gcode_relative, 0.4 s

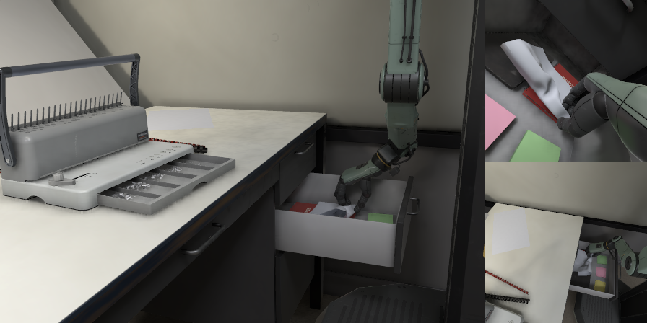R 234 -316 36, 9 -6 -99, 99 7 9, 15, tips 20 40 148, 27 73 149, 6 74 149, -16 71 146. Camera -13 1172 619, 37 -89 -27, -92 -38 -3

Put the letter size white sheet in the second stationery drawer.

G91 G1 X-5.4 Y0.1 Z-0.5 A0.0 B0.0 C0.0 S0.0
M100 (thumb) -0.3 0.8 1.3
M100 (index) 0.0 -4.5 1.1
M100 (middle) 0.0 -6.2 0.5
M100 (ring) 0.0 -6.4 0.1
